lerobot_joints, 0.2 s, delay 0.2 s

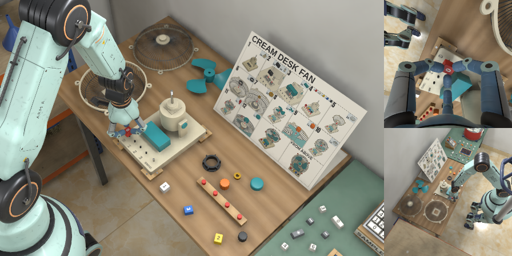R joints -19 32 124 -8 17 26, 359 131 61, 1 0 -100, 100 0 1, 20, tips 0 -17 132, 17 8 132, -17 8 133. Torso joints 278. Base. Camera -18 -579 1168, 39 43 -81, 74 -67 0
{"j1.pos": -18.6, "j2.pos": 31.6, "j3.pos": 123.8, "j4.pos": -8.0, "j5.pos": 17.0, "j6.pos": 26.0, "grip.pos": 14, "thumb_x.pos": 0.0, "thumb_y.pos": -16.9, "thumb_z.pos": 131.5, "index_x.pos": 16.7, "index_y.pos": 8.5, "index_z.pos": 132.5, "middle_x.pos": -16.8, "middle_y.pos": 8.4, "middle_z.pos": 132.6, "t1.pos": 278.0, "forward.pos": 0.0, "left.pos": 0.0, "turn_left.pos": 0.0}

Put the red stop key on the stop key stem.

{"j1.pos": -18.6, "j2.pos": 32.3, "j3.pos": 123.7, "j4.pos": -9.0, "j5.pos": 16.4, "j6.pos": 27.0, "grip.pos": 4, "thumb_x.pos": 0.0, "thumb_y.pos": -14.6, "thumb_z.pos": 130.0, "index_x.pos": 9.7, "index_y.pos": 6.1, "index_z.pos": 128.5, "middle_x.pos": -9.3, "middle_y.pos": 6.0, "middle_z.pos": 128.1, "t1.pos": 278.0, "forward.pos": 0.0, "left.pos": 0.0, "turn_left.pos": 0.0}
